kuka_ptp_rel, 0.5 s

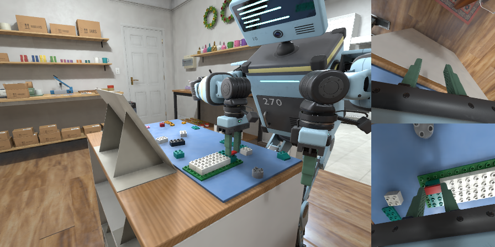R joints 115 4 -83 78 -100 95 -15, 526 38 57, 0 -1 -100, 100 -2 0, 31. L joints 127 50 -97 100 -89 85 -27, 538 272 68, 1 0 -100, 97 23 1, 45. Torso joints 317. Base. Camera 1013 414 304, -59 -77 -24, -79 61 -2

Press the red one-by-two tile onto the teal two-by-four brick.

R: PTP_REL {A1 -0.48, A2 0.36, A3 -0.21, A4 0.57, A5 -0.54, A6 -0.74, A7 0.19}
R: GRIP(27.3)
